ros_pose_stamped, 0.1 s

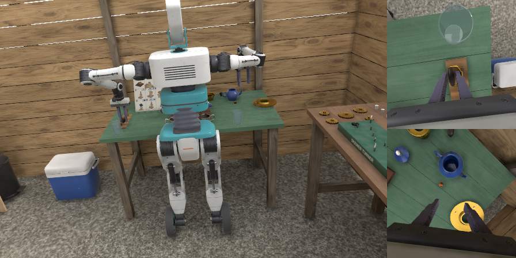R 540 -430 898, 0 0 -100, 50 -86 0, 76. L 308 472 784, 0 2 -100, 0 100 2, 27. Base. Camera -1606 -114 1619, 89 4 -45, 0 -100 -10
right_pose: {position: {x: 0.5398, y: -0.4305, z: 0.8979}, orientation: {x: 0.966, y: 0.260, z: 0.000, w: 0.002}}
right_gripper: {position: 0.0761}
left_pose: {position: {x: 0.3077, y: 0.4717, z: 0.7838}, orientation: {x: -0.001, y: 1.000, z: 0.008, w: 0.001}}
left_gripper: {position: 0.0265}
base: {forward: 0.0000, left: 0.0000, turn_left: 0.000}

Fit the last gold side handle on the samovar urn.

right_pose: {position: {x: 0.5397, y: -0.4304, z: 0.8981}, orientation: {x: 0.966, y: 0.260, z: -0.001, w: 0.002}}
left_pose: {position: {x: 0.3078, y: 0.4713, z: 0.7816}, orientation: {x: -0.001, y: 1.000, z: 0.009, w: 0.002}}
base: {forward: -0.0002, left: 0.0000, turn_left: 0.000}
